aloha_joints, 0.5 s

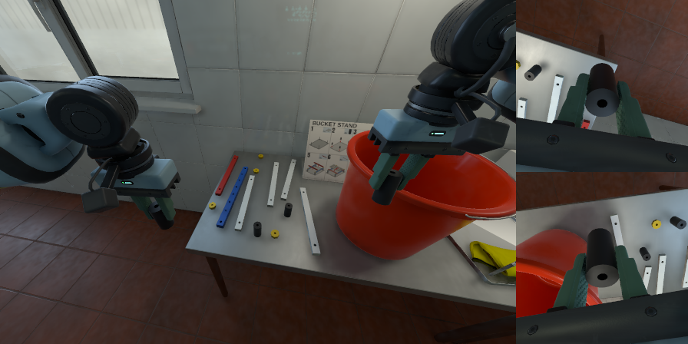R joints 135 51 -83 114 -67 106 -109, 404 -230 404, 0 0 -100, 6 100 0, 29. L joints 122 49 -81 122 104 -100 71, 395 200 325, 0 0 -100, 7 100 0, 29. Torso joints 442. Base. Head 0 40. Camera 180 1 614, 77 0 -64, 0 -100 0
[2.129, 0.854, -1.412, 2.134, 1.820, -1.747, 1.244, 0.26, 2.348, 0.886, -1.447, 1.997, -1.162, 1.845, -1.897, 0.27, 0.442, 0.000, 0.000, 0.000, 0.002, 0.697]

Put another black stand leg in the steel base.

[2.130, 0.853, -1.412, 2.134, 1.820, -1.748, 1.246, 0.17, 2.348, 0.888, -1.447, 1.997, -1.162, 1.844, -1.898, 0.18, 0.442, -0.002, -0.036, -0.023, 0.002, 0.697]
